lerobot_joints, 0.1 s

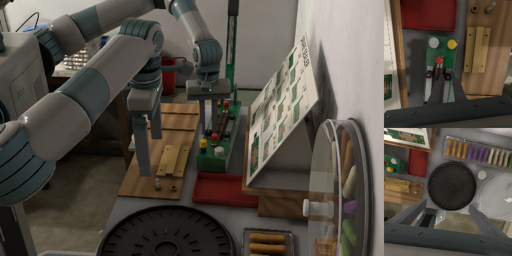R joints 118 47 -89 114 -64 101 -110, 496 -232 292, 0 0 -100, 0 -100 0, 128. L joints 111 36 -118 107 -77 71 164, 587 189 85, 0 1 -100, -99 -15 0, 21. Torso joints 663. Base. Camera 689 -1047 870, -10 84 -53, 99 10 -3
{"right_j1.pos": 117.6, "right_j2.pos": 46.9, "right_j3.pos": -89.4, "right_j4.pos": 114.3, "right_j5.pos": -64.1, "right_j6.pos": 100.8, "right_j7.pos": -110.1, "right_grip.pos": 100, "left_j1.pos": 111.4, "left_j2.pos": 35.5, "left_j3.pos": -117.9, "left_j4.pos": 106.6, "left_j5.pos": -77.2, "left_j6.pos": 71.4, "left_j7.pos": 163.6, "left_grip.pos": 17, "t1.pos": 663.5, "forward.pos": 0.0, "left.pos": 0.0, "turn_left.pos": 0.0}

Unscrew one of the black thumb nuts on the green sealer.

{"right_j1.pos": 117.6, "right_j2.pos": 46.9, "right_j3.pos": -89.4, "right_j4.pos": 114.3, "right_j5.pos": -64.1, "right_j6.pos": 100.8, "right_j7.pos": -110.0, "right_grip.pos": 100, "left_j1.pos": 111.5, "left_j2.pos": 35.6, "left_j3.pos": -118.0, "left_j4.pos": 107.1, "left_j5.pos": -77.6, "left_j6.pos": 71.2, "left_j7.pos": 164.6, "left_grip.pos": 7, "t1.pos": 663.4, "forward.pos": 0.0, "left.pos": 0.0, "turn_left.pos": 0.0}
